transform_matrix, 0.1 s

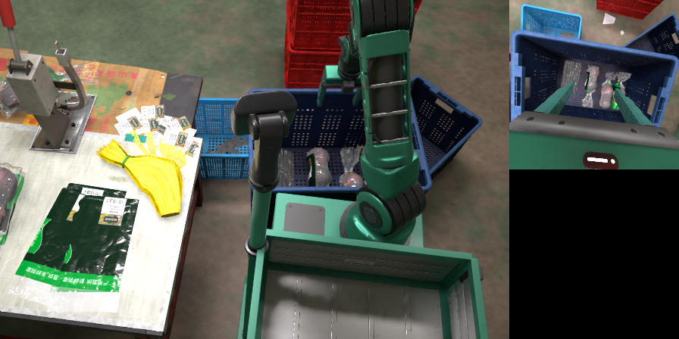R 705 41 769, 16 2 -99, 14 -99 1, 100. Camera -331 229 1994, 52 3 -85, 11 -99 4
matrix: 0.977 0.145 0.159 0.705 0.144 -0.989 0.017 0.041 0.160 0.007 -0.987 0.769; gripper: 0.100

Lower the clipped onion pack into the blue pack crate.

done
